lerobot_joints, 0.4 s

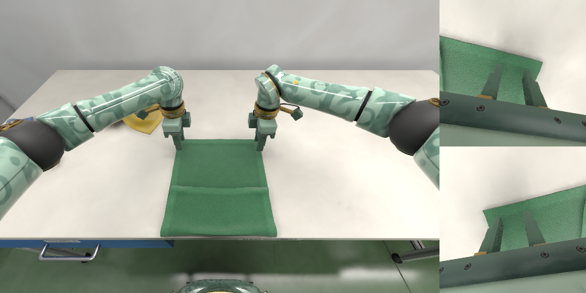R joints 86 23 -90 74 -128 102 109, 545 -131 847, -9 0 -100, -100 -1 9, 34. L joints 77 22 -76 74 110 -113 -4, 548 132 848, -9 0 -100, 100 -1 -9, 34. Torso joints 295. Base. Head 0 52. Camera 158 0 1324, 62 0 -79, 0 -100 0
{"right_j1.pos": 85.5, "right_j2.pos": 23.1, "right_j3.pos": -90.5, "right_j4.pos": 74.1, "right_j5.pos": -127.7, "right_j6.pos": 101.5, "right_j7.pos": 109.5, "right_grip.pos": 31, "left_j1.pos": 77.0, "left_j2.pos": 22.0, "left_j3.pos": -75.7, "left_j4.pos": 73.6, "left_j5.pos": 110.0, "left_j6.pos": -113.4, "left_j7.pos": -3.8, "left_grip.pos": 31, "t1.pos": 295.3, "forward.pos": 0.0, "left.pos": 0.0, "turn_left.pos": 0.0, "pan.pos": 0.0, "tilt.pos": 52.0}

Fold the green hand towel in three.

{"right_j1.pos": 85.2, "right_j2.pos": 18.3, "right_j3.pos": -90.3, "right_j4.pos": 63.1, "right_j5.pos": -127.4, "right_j6.pos": 98.7, "right_j7.pos": 104.7, "right_grip.pos": 31, "left_j1.pos": 76.9, "left_j2.pos": 17.5, "left_j3.pos": -73.7, "left_j4.pos": 62.9, "left_j5.pos": 104.6, "left_j6.pos": -110.0, "left_j7.pos": -12.2, "left_grip.pos": 31, "t1.pos": 295.3, "forward.pos": 0.0, "left.pos": -0.2, "turn_left.pos": 0.0, "pan.pos": -0.2, "tilt.pos": 52.0}
